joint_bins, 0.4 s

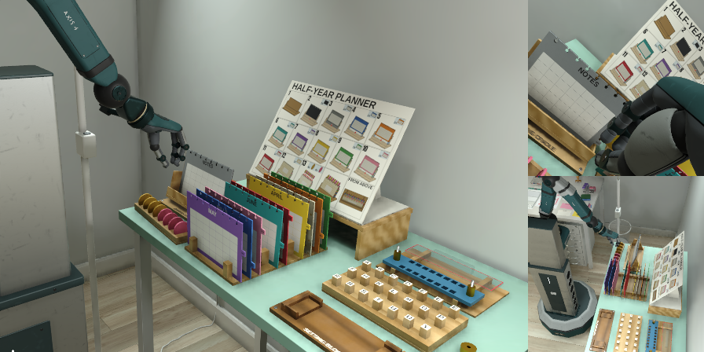R joints 91 8 141 -14 0, 66 -446 197, -1 -16 -99, -1 -99 16, 8, tips 15 35 124, 22 58 126, 4 59 126. Torso joints 674. Base. Camera -981 164 603, 71 -62 -34, -64 -76 5

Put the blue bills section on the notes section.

129 128 128 128 127 21 128 128 128 128 128 128 128 128 128 128 116 128 128
